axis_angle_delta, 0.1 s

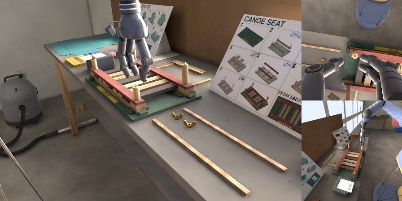R 588 -253 971, 0 -1 -100, -10 99 0, 44, tips 0 -34 177, 15 32 178, -15 32 178. Base. Camera 256 -957 1244, 42 80 -43, 86 -50 -8

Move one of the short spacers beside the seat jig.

position: -0.4 0.9 -1.2; rotation: 0.10 0.00 -1.00 5.5; thumb: 0.0 0.0 0.0; index: 0.0 0.0 0.0; middle: 0.0 0.0 0.0
base: 0.0 0.0 0.0
